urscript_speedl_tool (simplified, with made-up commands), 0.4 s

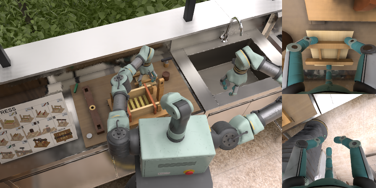R 454 1046 757, 0 100 -1, 84 0 -54, 31, tips 0 -24 146, 20 12 146, -20 11 146. L 35 1312 1035, 0 100 0, -63 0 -78, 94, tips 0 54 147, 42 -16 146, -58 -33 146. Base. Camera 1352, 0 82 57, 100 0 0

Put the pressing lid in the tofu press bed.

right: speedl(in_tool([0.000, 0.000, 0.000, 0.00, 0.00, 0.00]), a=5)
right: rq_move(199)
right: set_thumb([0.000, 0.000, 0.000])
right: set_index([0.000, 0.000, 0.000])
right: set_middle([0.000, 0.000, 0.000])
left: speedl(in_tool([-0.042, 0.062, -0.108, -0.01, 0.00, 0.30]), a=5)
left: rq_move(115)
left: set_thumb([0.000, 0.002, 0.001])
left: set_index([-0.001, -0.007, 0.001])
left: set_middle([0.000, 0.000, 0.000])
set_base([0.000, 0.000, 0.000])
